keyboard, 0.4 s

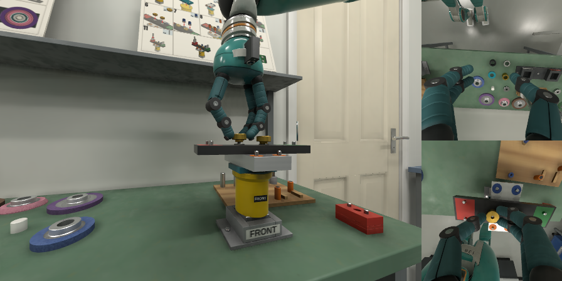R 48 -16 245, 0 100 0, 93 0 37, 18, tips 0 -18 145, 12 16 147, -12 17 146. L -268 -75 55, 1 100 1, -96 1 -27, 64, tips 0 41 145, 12 -40 147, -12 -40 147. Base. Head -18 0. Camera 158, 0 0 100, 100 0 0

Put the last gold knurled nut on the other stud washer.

R> d1 s2 q45 z7 thumb 0 -3 -1 index 0 3 -1 middle 0 3 -1
